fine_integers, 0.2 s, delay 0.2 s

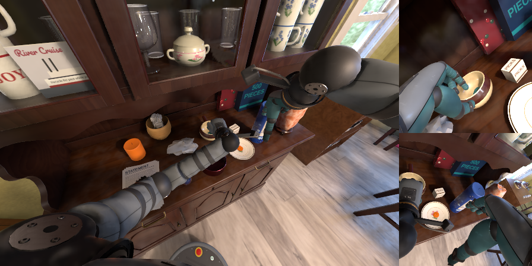R 478 -64 287, 0 0 -100, 100 0 0, 96, tips 15 -12 123, 21 106 124, 4 106 125, -13 107 122, -28 104 102. L 577 90 98, 37 14 -92, -80 -46 -39, 13, tips 15 -27 124, 15 -66 125, 6 -43 74, -10 -40 66, -21 -40 59. Camera 132 26 559, 65 23 -72, 33 -94 0
47803,-6435,28695,-22186,-22217,33,9600,1492,-1201,12307,2112,10563,12425,394,10631,12533,-1256,10666,12163,-2816,10434,10224,57699,9019,9808,-24231,14146,-3581,1272,1477,-2707,12438,1510,-6640,12547,617,-4319,7381,-1007,-4033,6599,-2123,-3955,5908

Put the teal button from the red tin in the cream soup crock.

47796,-6437,28699,-22197,-22228,24,9600,1492,-1200,12307,2112,10562,12425,393,10631,12533,-1256,10666,12164,-2816,10434,10224,54356,6366,10779,-24259,14171,-3497,1308,1486,-2803,12372,1493,-6596,12542,604,-4333,7407,-1013,-4049,6587,-2090,-3953,5921
